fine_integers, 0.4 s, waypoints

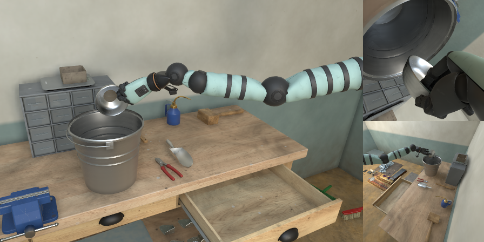R 509 723 1252, 95 29 -11, -30 77 -56, 0, tips 15 42 123, 21 55 124, 5 54 124, -12 43 55, -28 40 50. Base. Camera -517 1007 1646, 80 -41 -44, -44 -90 4
50918,72337,125191,-7255,15201,-2318,0,1519,4193,12334,2116,5488,12372,500,5357,12425,-1180,4308,5529,-2782,4047,5043,0,0,0

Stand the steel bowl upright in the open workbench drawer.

50967,71616,124385,-5078,17547,-989,0,2088,7605,10424,1930,3472,11327,500,3259,11018,-1159,4216,5614,-2761,4055,5037,0,2,0
